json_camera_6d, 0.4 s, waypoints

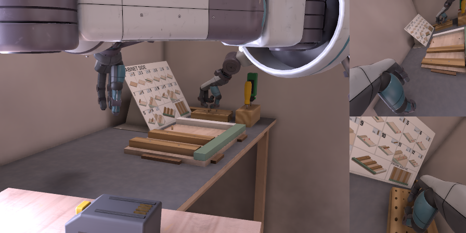R 166 -40 1854, -1 98 22, -66 -17 73, 5, tips 24 40 133, 26 76 135, 9 54 93. L -171 -31 1053, 0 98 21, 38 20 -90, 60, tips 21 -18 154, 29 -98 155, 6 -98 154. Base. Camera 1259, 0 -98 -21
{"right": {"position": [0.166, -0.040, 1.854], "rotation": [-0.753, 0.138, -0.643, -0.658, -0.167, 0.735], "gripper": 0.005, "thumb": [0.024, 0.040, 0.133], "index": [0.026, 0.076, 0.135], "middle": [0.009, 0.054, 0.093]}, "left": {"position": [-0.171, -0.031, 1.053], "rotation": [0.926, -0.076, 0.369, 0.377, 0.198, -0.905], "gripper": 0.060, "thumb": [0.021, -0.018, 0.154], "index": [0.029, -0.098, 0.155], "middle": [0.006, -0.098, 0.154]}, "base": [0.000, 0.000, 0.000]}

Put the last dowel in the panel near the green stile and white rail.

{"right": {"position": [0.165, -0.026, 1.858], "rotation": [-0.753, 0.132, -0.644, -0.657, -0.161, 0.736], "gripper": 0.005, "thumb": [0.024, 0.040, 0.133], "index": [0.026, 0.076, 0.135], "middle": [0.009, 0.054, 0.092]}, "left": {"position": [-0.170, -0.031, 1.053], "rotation": [0.926, -0.076, 0.369, 0.377, 0.198, -0.905], "gripper": 0.059, "thumb": [0.022, -0.018, 0.154], "index": [0.029, -0.098, 0.155], "middle": [0.006, -0.098, 0.154]}, "base": [0.000, 0.000, 0.000]}
